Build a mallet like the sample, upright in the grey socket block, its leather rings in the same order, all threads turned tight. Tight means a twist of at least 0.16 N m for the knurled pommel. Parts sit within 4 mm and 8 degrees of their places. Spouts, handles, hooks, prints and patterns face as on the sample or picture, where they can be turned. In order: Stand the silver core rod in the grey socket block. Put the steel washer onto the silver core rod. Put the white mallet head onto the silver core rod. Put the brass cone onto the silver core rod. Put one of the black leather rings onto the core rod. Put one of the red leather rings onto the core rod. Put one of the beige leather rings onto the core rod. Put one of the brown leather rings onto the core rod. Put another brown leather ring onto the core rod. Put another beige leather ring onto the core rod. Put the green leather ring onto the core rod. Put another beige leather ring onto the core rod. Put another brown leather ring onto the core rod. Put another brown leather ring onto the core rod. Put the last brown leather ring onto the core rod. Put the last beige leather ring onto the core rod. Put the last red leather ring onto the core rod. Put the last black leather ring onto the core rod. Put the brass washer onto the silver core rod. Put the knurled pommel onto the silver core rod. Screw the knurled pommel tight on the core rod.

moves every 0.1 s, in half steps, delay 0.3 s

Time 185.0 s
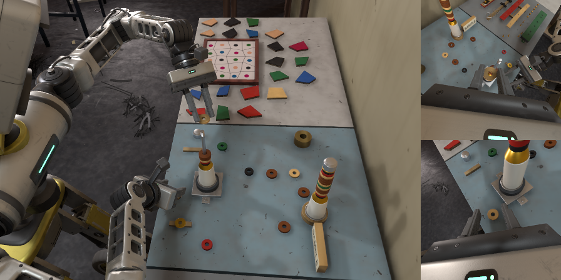C548 R468700389534571562588500452046e456648284 L490651403524570433406500466028e431635491

hold
hold
hold
hold
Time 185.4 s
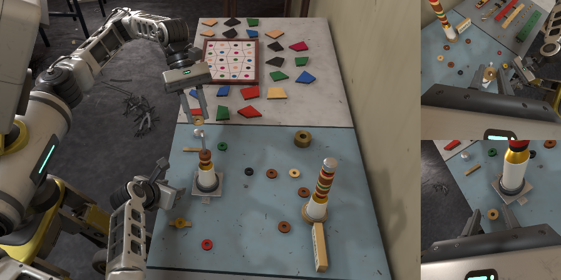C548 R468700389534571562588500452046e456648284 L488650401524571433406500466028e433635491

L502500501
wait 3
L501500494
L505502487
L508502475
L510502471
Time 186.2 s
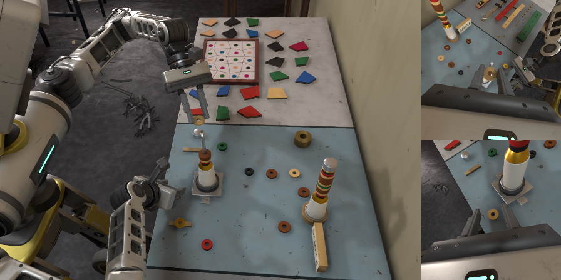C548 R468700389534571562588500452046e456648284 L489650401524571433406500466028e433635491

L508502475
L506502485
L503506495e502492496
L501512498503500499500e501496498
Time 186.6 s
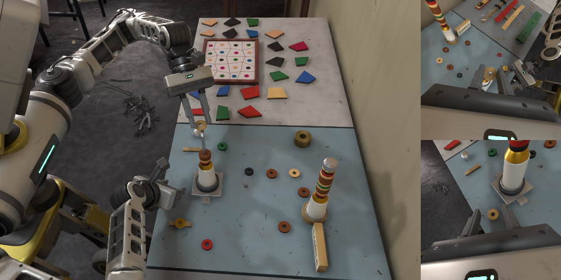C548 R468700389534571562588500452046e456648284 L490650397524571433406500466028e437635489

L501514498510500503500e514496491
L500518496515500506500
L502518496513500505500
L501518498508500502500
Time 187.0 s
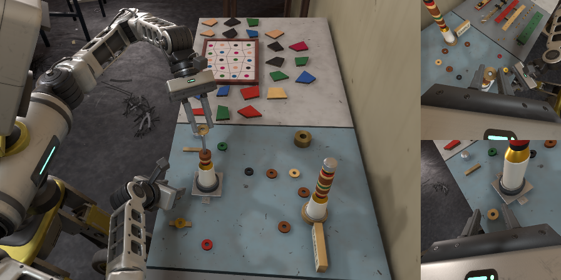C548 R468700389534571562588500452046e456648284 L491652395524571434406500466028e438634488

L500520500500500500500
L499522502492500498500
L500530504487500495500
L497542505487500495500
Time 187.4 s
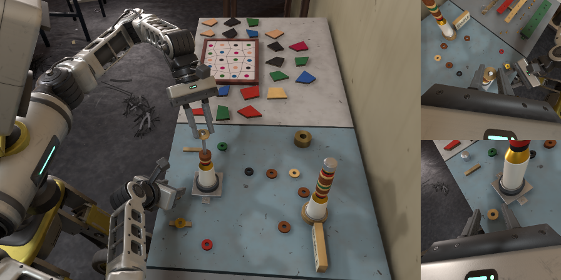C548 R468700389534571562588500452046e456648284 L491656394522577440406500466028e442633485

L498552504490500497500
L499556502
L500546500
L500528500
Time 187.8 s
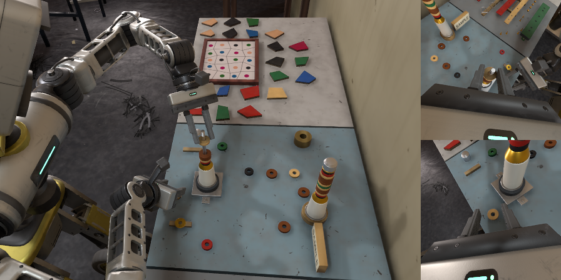C548 R468700389534571562588500452046e456648284 L491662395523572435406500466028e437637489

L500512500
hold
hold
L500502500502500501521
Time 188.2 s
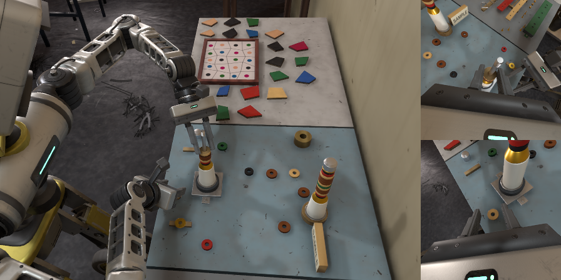C548 R468700389534571562588500452046e456648284 L491672395524570433406500466028e435639490

hold
hold
L500498500
L498498504
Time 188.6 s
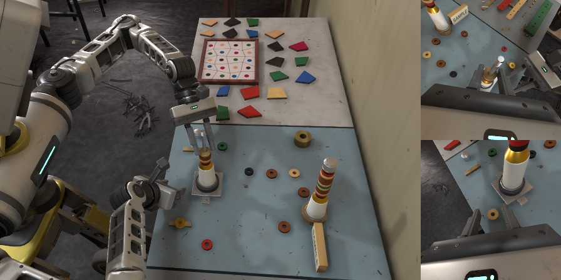C548 R468700389534571562588500452046e456648284 L491672395523571434406500466049e436639489

L496496512
L498498526
L501504546
L512522560
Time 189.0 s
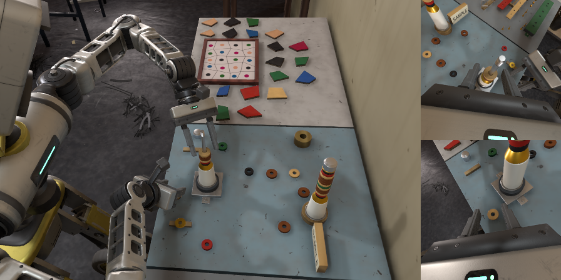C548 R468700389534571562588500452046e456648284 L491672395523571434406500466049e435639490

L531546563
L540562563
L537564568
L530560574
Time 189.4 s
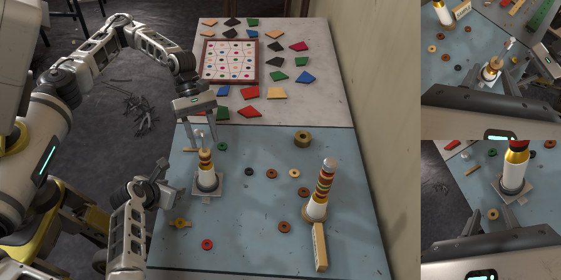C548 R468700389534571562588500452046e456648284 L492675406524571434406500466049e428640493

L524560575
L519556568
L513550558501500498500
L507540539
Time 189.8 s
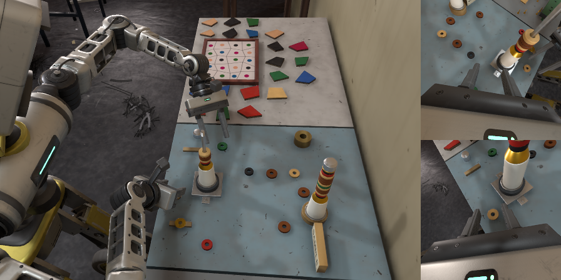C548 R468700389534571562588500452046e456648284 L500689421523571433406499467049e425642494

L505528521
L503516508
hold
L500502500
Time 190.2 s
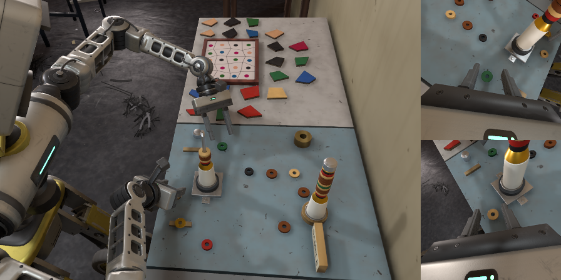C548 R468700389534571562588500452046e456648284 L502698431524571433406500467049e424643494

hold
hold
L499508497
L500518496
L501530494
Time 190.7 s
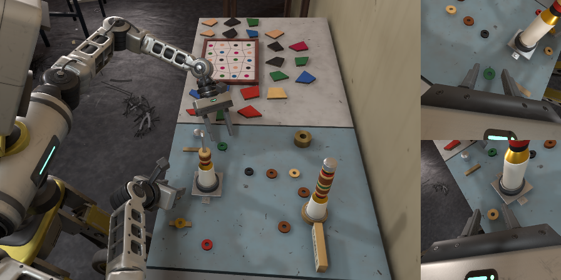C548 R468700389534571562588500452046e456648284 L502700432524571434406500466049e424643494

L504536493
L503530495
L502518496
L500508500
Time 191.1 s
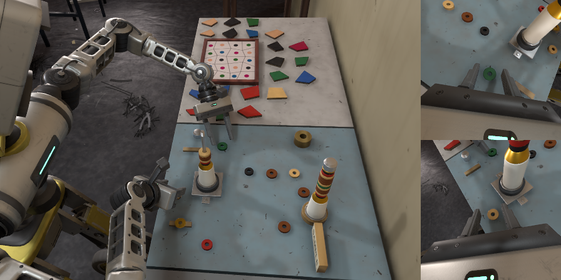C548 R468700389534571562588500452046e456648284 L503706431524571434406500467049e426645493

hold
hold
hold
L500498500500500500460
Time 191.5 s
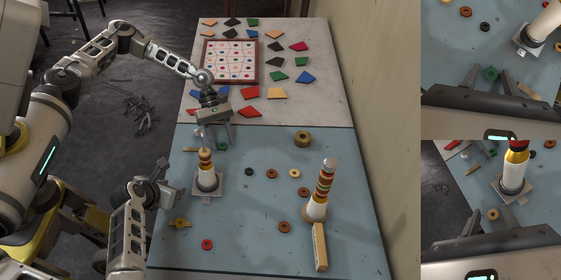C548 R468700389534571562588500452046e456648284 L503708431524571434406500467049e427645493

L500500500500500500460
L500500500500500500461
hold
L501494498
L500480496
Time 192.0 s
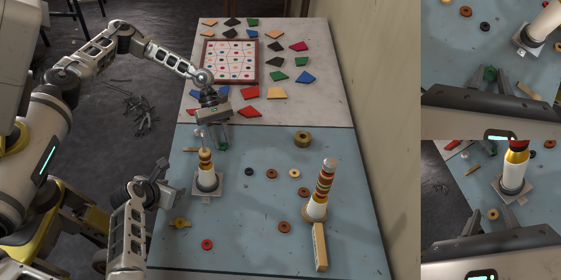C548 R468700389534571562588500452046e456648284 L503708431524571434406500467029e427645493

L497458487
L496436473
L492422460
L486414452
L483414451
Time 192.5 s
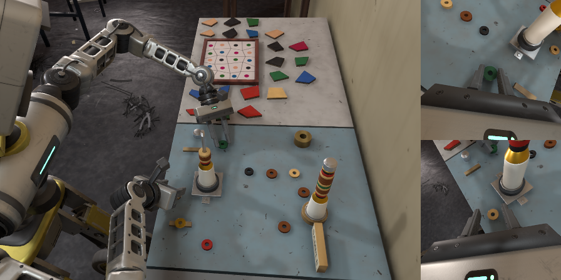C548 R468700389534571562588500452046e456648284 L503702429524571434406500466029e426644493

L481414450e506482501
L476412450
L472412454
L469412459
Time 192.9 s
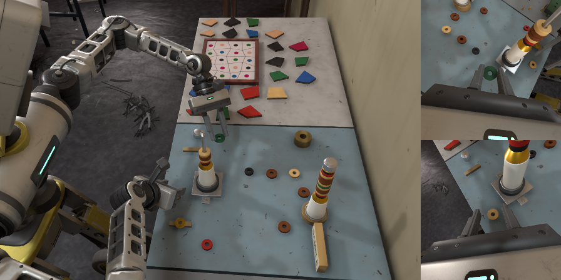C548 R468700389534571562588500452046e456648284 L500686420524571434406500466029e425642494

L467410463
L469418468
L474430471
L482450475
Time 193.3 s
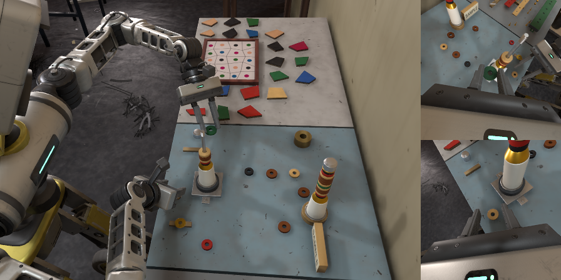C548 R468700389534571562588500452046e456648284 L494667410524571434406501466029e427638493

L491472478
L499490484e510490494
hold
hold
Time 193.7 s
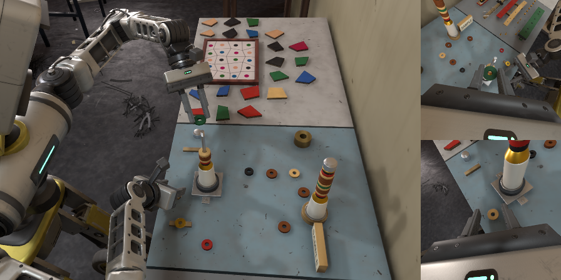C548 R468700389534571562588500452046e456648284 L489652404524571434406501466029e431636492

hold
hold
R500506500 L504500493
R502512501 L506500485
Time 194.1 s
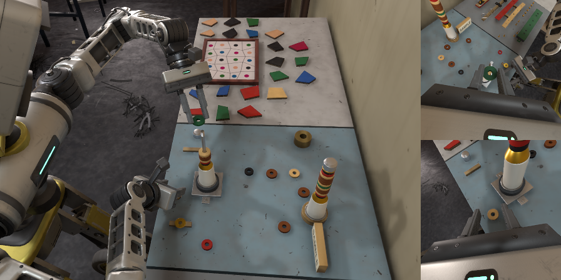C548 R468700389534571562588500452046e456648284 L488650402524571434406500466029e432634491

R503520504 L507500477
R502528505 L510500471
R500530504 L508500475
R501526503 L506502485
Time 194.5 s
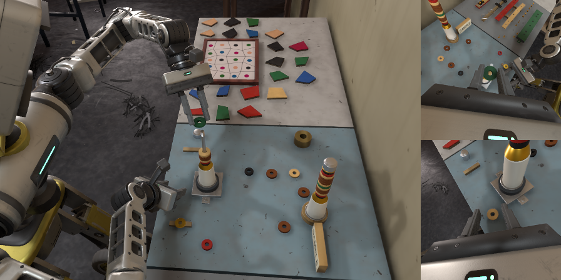C548 R469702389534571562588500452046e456649284 L489650399524571434406500466029e434634490

R501516503 L504508493
R501510503 L501514498
L499516497508500502500
L499520497517500506500
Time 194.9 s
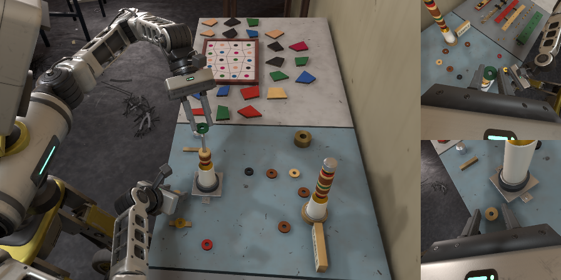C548 R469707390534571562588500452046e456654285 L491651395524571434406500466029e438634488

L502528496517500506500
L501536498511500505500
L499544502504500505500
R502502501 L500554504498500504500
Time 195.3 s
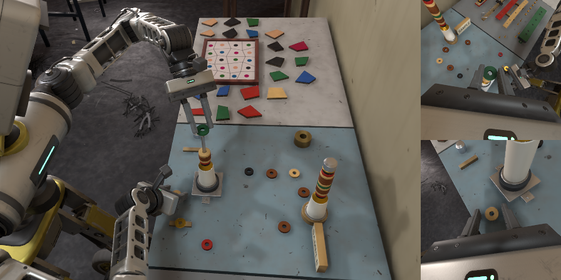C548 R469708390534571562588500452046e455655286 L491651394523575438406501466029e440633487

L499570506496500503500
L498588508498500504500
L496612507505502507500
R506504501 L508504502501500503500
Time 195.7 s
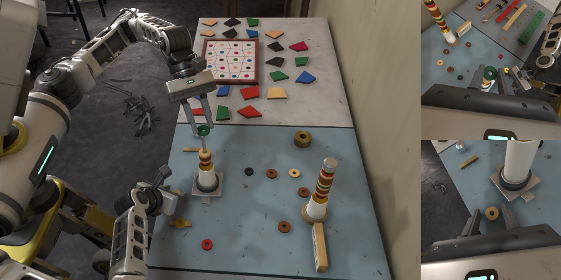C548 R468708390534570562588499452046e455655286 L491651394526570434406502466029e440634487

hold
hold
L502506501500500500500
hold
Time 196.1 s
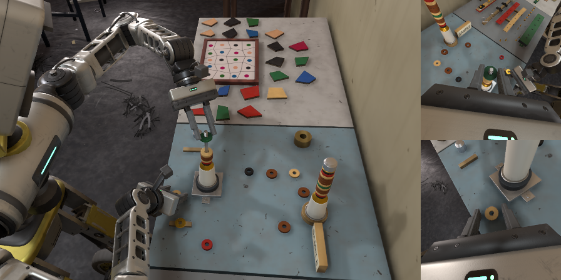C548 R469708390534571562588500452046e455655285 L493652394528565430406503465029e436637489

hold
hold
L496500503503500504500
L492500503506502505500
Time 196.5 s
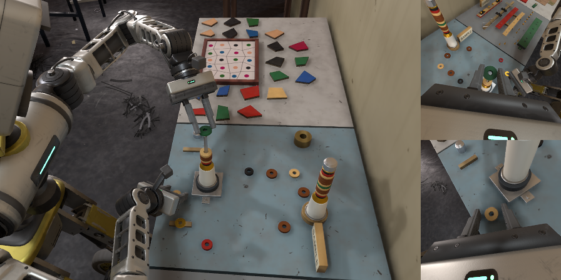C548 R469708390534571562588500452046e455655286 L492652394528566430406503465029e436636489

L492498503508502506500
L492500503508502506500
L495504502
L498506499
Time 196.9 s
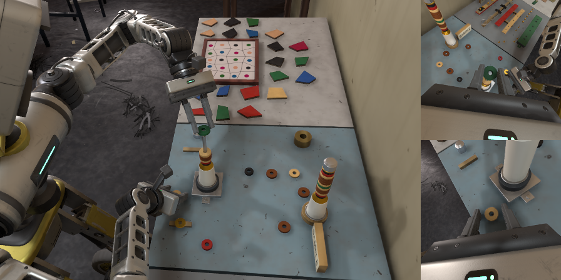C548 R469708390534571562588500452046e455655286 L491652395526569432406501466029e437635489

hold
L500502500
hold
hold
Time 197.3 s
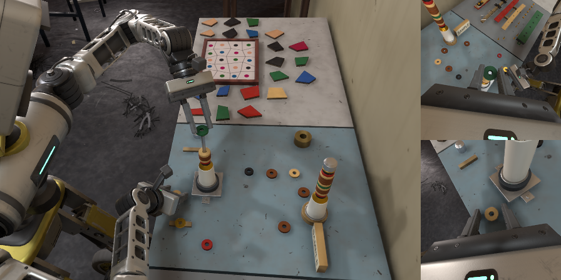C548 R469708390534571562588500452046e455655286 L490652395524571434406500467029e438635488

L501508498510500503500
L503516495518500505500
L503518495515500506500
L501518498
L502518501498500499500
L501520503491500495500
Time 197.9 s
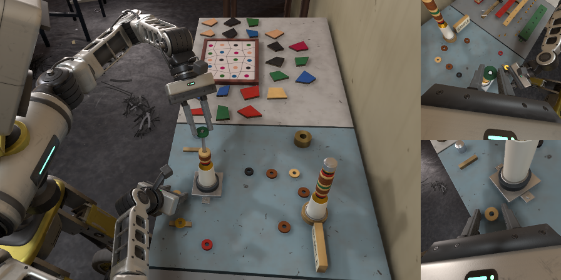C548 R469708390534571562588500452046e455655286 L491654394522576438406500467029e441634486

L498528504487500495500
L497538505487500495500
L498546504
L500550500
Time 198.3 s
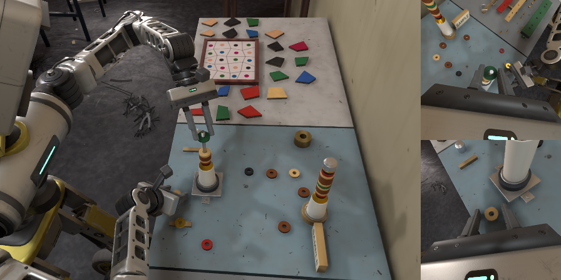C548 R469708390534571562588500452046e455655286 L491658394522576438406501467029e441635487

L500538500
L500524500e495498504
L500512500
hold
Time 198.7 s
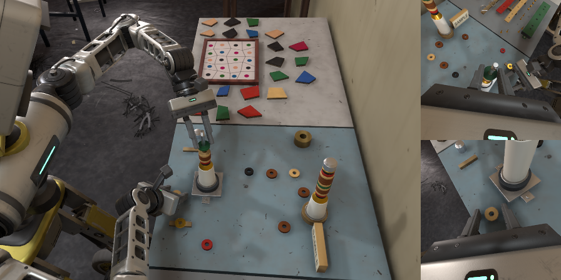C548 R469708390534571562588500452046e455655286 L491668395524571434406501467029e436639489

L500502500500500500500
hold
R500500500500500500460 L500502500500500500520
R500500500500500500460
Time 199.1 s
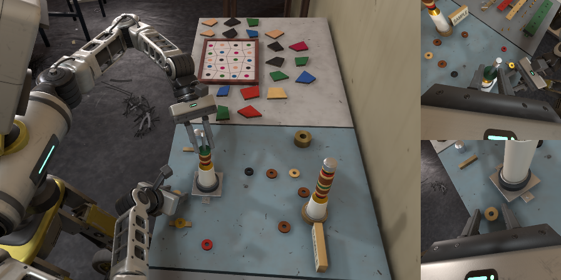C548 R469708390534571562588500452046e455655286 L491670395524571434406501467029e436639489

R500500500500500500460 L500502500
R500500500500500500490
R500498500500500500490 L499500502
R500488500500500500490 L498496508
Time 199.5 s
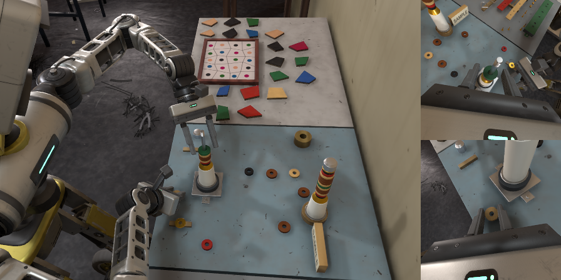C548 R469709390534571562588500452028e455655286 L491671395524571434406501467049e435639490

R500474500 L497496519
R505450498500502500500 L502500539
R511428497500504500500e508446497 L516508556
R515414497500506500500e508432497 L545524552
R520408497500510500500e505434498 L573540538
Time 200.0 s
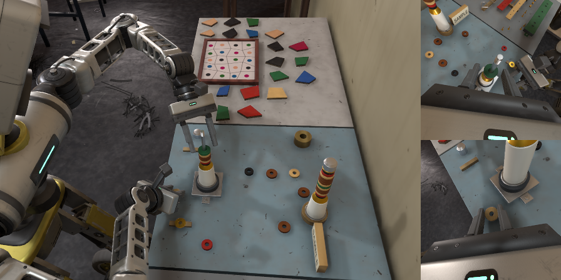C548 R469706390534571562588500452028e456653286 L490670397524571434406501467049e434639490

R525406495500512500500e501436498 L587550523
R525406495500512500500e498436499 L590554513
R527406496500512500500e496438503 L591552502
R530408498500510500500e495442506 L591552493
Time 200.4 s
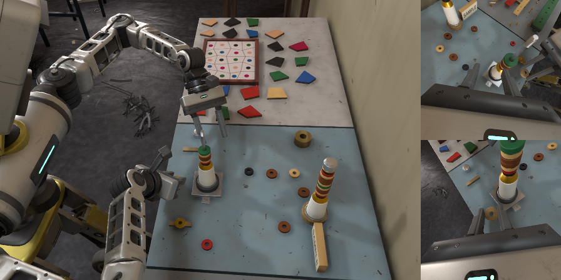C548 R472688390537571560585500448028e457640285 L499675407524571434406501467049e432640491

R533410501500510500500e494446508 L590554488
R534414504500510500500e494450515 L585554483
R533428510500508500500 L573550481500498500500
R531448514501504498500 L557544480
